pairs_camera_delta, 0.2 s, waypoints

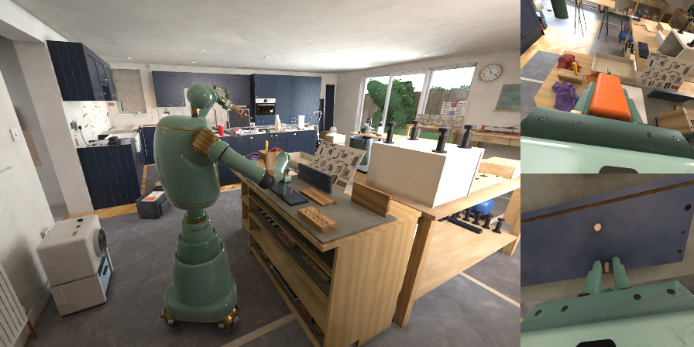R 137 116 1325, 0 95 32, 43 29 -86, 20. L -182 -507 1724, 79 34 51, 42 31 -85, 42. Base. Camera 1431, -1 -95 -32

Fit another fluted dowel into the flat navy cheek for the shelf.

R: position x=+0 y=+1 z=+1 rotation rx=+0.1 ry=+0.0 rz=-0.1 grip=+1 | L: position x=+0 y=-1 z=-1 rotation rx=+0.1 ry=+0.0 rz=-0.1 grip=-10 | base forward=+0 left=+0 turn_left=+0.0
